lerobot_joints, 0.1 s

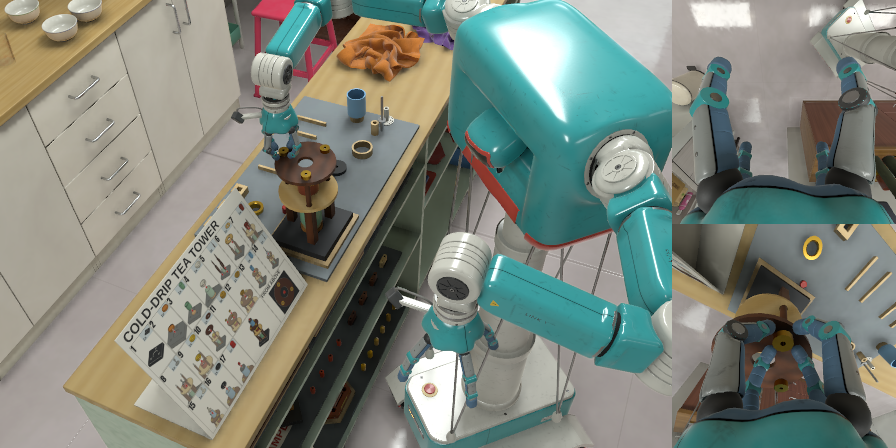R joints 67 66 -68 101 87 -84 -164, 464 -314 1068, 0 0 -100, -85 -53 0, 31, tips 0 -22 123, 22 0 123, 0 22 123, -22 0 123. L joints 58 82 -38 108 98 -105 131, 405 398 1212, 0 0 -100, 0 -100 0, 126, tips 0 73 123, 73 0 123, 0 -73 123, -73 0 123. Torso joints 596. Base. Camera 710 884 2118, -20 -65 -73, -94 34 -5
{"right_j1.pos": 67.0, "right_j2.pos": 65.8, "right_j3.pos": -68.0, "right_j4.pos": 100.9, "right_j5.pos": 87.1, "right_j6.pos": -84.1, "right_j7.pos": -163.7, "right_grip.pos": 24, "right_thumb_x.pos": 0.0, "right_thumb_y.pos": -22.1, "right_thumb_z.pos": 123.2, "right_index_x.pos": 22.3, "right_index_y.pos": 0.0, "right_index_z.pos": 123.0, "right_middle_x.pos": 0.0, "right_middle_y.pos": 21.9, "right_middle_z.pos": 122.7, "right_ring_x.pos": -22.2, "right_ring_y.pos": 0.0, "right_ring_z.pos": 123.0, "left_j1.pos": 58.4, "left_j2.pos": 81.7, "left_j3.pos": -37.5, "left_j4.pos": 108.3, "left_j5.pos": 98.4, "left_j6.pos": -105.3, "left_j7.pos": 131.5, "left_grip.pos": 100, "left_thumb_x.pos": 0.0, "left_thumb_y.pos": 72.7, "left_thumb_z.pos": 123.1, "left_index_x.pos": 72.8, "left_index_y.pos": 0.0, "left_index_z.pos": 123.1, "left_middle_x.pos": 0.0, "left_middle_y.pos": -72.8, "left_middle_z.pos": 123.1, "left_ring_x.pos": -72.8, "left_ring_y.pos": 0.0, "left_ring_z.pos": 123.1, "t1.pos": 595.6, "forward.pos": 0.0, "left.pos": 0.0, "turn_left.pos": 0.0}

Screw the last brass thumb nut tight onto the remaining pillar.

{"right_j1.pos": 67.2, "right_j2.pos": 65.9, "right_j3.pos": -68.0, "right_j4.pos": 100.9, "right_j5.pos": 87.5, "right_j6.pos": -84.3, "right_j7.pos": -166.5, "right_grip.pos": 24, "right_thumb_x.pos": 0.0, "right_thumb_y.pos": -22.0, "right_thumb_z.pos": 123.1, "right_index_x.pos": 22.1, "right_index_y.pos": 0.0, "right_index_z.pos": 122.8, "right_middle_x.pos": 0.0, "right_middle_y.pos": 21.8, "right_middle_z.pos": 122.7, "right_ring_x.pos": -22.2, "right_ring_y.pos": 0.0, "right_ring_z.pos": 122.9, "left_j1.pos": 58.6, "left_j2.pos": 81.7, "left_j3.pos": -37.4, "left_j4.pos": 108.3, "left_j5.pos": 98.5, "left_j6.pos": -105.5, "left_j7.pos": 131.5, "left_grip.pos": 100, "left_thumb_x.pos": 0.0, "left_thumb_y.pos": 72.7, "left_thumb_z.pos": 123.1, "left_index_x.pos": 72.8, "left_index_y.pos": 0.0, "left_index_z.pos": 123.1, "left_middle_x.pos": 0.0, "left_middle_y.pos": -72.8, "left_middle_z.pos": 123.1, "left_ring_x.pos": -72.8, "left_ring_y.pos": 0.0, "left_ring_z.pos": 123.1, "t1.pos": 595.3, "forward.pos": -0.1, "left.pos": 0.0, "turn_left.pos": 0.0}
